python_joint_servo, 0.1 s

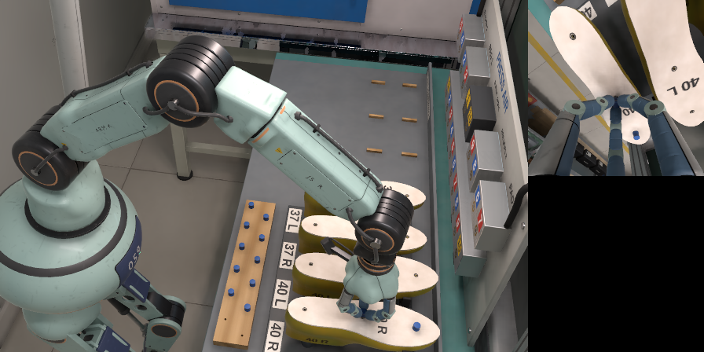R joints 13 38 80 2 55 -44, 561 -134 175, 0 0 -100, 87 50 0, 7, tips 0 -11 146, 10 5 146, -10 6 146. Torso joints 287. Base. Camera 473 -718 1137, -11 67 -74, 99 16 0
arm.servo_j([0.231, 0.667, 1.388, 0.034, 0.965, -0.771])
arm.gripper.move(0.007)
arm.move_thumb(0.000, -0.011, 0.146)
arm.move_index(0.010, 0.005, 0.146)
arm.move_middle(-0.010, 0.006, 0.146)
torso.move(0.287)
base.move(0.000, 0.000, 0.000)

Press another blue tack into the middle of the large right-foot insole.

arm.servo_j([0.231, 0.669, 1.390, 0.034, 0.961, -0.771])
arm.gripper.move(0.000)
arm.move_thumb(0.000, 0.001, 0.139)
arm.move_index(-0.007, -0.004, 0.135)
arm.move_middle(0.006, -0.004, 0.135)
